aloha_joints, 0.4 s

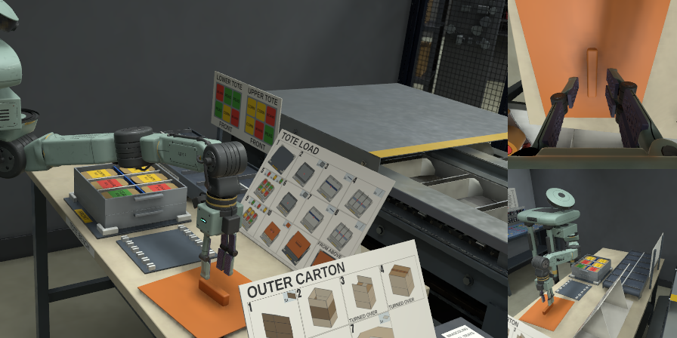R joints 45 103 85 43 -95 -103 -7, 492 -618 900, 0 1 -100, 99 15 0, 40. Torso joints 563. Base. Camera -117 -1600 1549, 54 77 -34, 84 -54 9
[0.777, 1.792, 1.480, 0.754, -1.664, -1.801, -0.130, 0.33, 0.563, 0.000, 0.000, 0.000]

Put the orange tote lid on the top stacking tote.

[0.773, 1.780, 1.480, 0.768, -1.656, -1.789, -0.137, 0.33, 0.563, 0.000, 0.000, 0.000]
